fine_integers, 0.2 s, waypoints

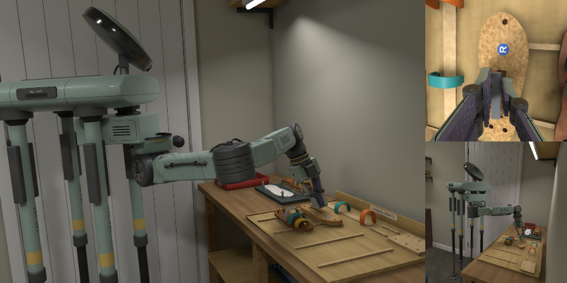R 753 98 865, 36 -3 -93, -83 -48 -30, 11. Base. Camera 590 -1091 1259, -15 98 -15, 99 14 -6
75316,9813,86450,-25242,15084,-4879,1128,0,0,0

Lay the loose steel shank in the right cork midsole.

75118,9784,85650,-25167,15098,-5016,835,-40,-4,3
